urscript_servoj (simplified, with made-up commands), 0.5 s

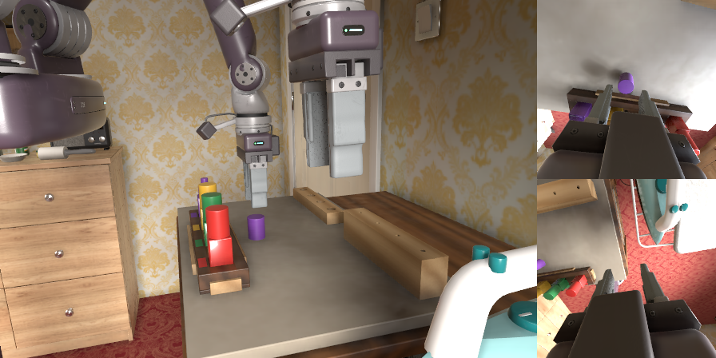R joints 21 16 34 97 0 32 -22, 408 -325 229, 3 -1 -100, 0 -100 1, 48. L joints -25 39 32 90 0 18 25, 404 25 101, 0 0 -100, -1 -100 0, 48. Torso joints 808. Base. Camera 262 -658 291, 23 95 -22, 97 -25 -4
right: servoj([0.3744, 0.2735, 0.5931, 1.6928, 0.0081, 0.5526, -0.3799])
right: rq_move(124)
left: servoj([-0.4435, 0.6836, 0.5618, 1.5787, 0.0056, 0.3186, 0.4303])
left: rq_move(124)
set_torso([0.808])
set_base([0.000, 0.000, 0.0000])

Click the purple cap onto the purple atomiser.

right: servoj([0.3740, 0.2756, 0.5925, 1.6912, 0.0080, 0.5541, -0.3794])
left: servoj([-0.4428, 0.7149, 0.5735, 1.5611, 0.0023, 0.2852, 0.4330])
set_base([0.000, 0.000, -0.0004])
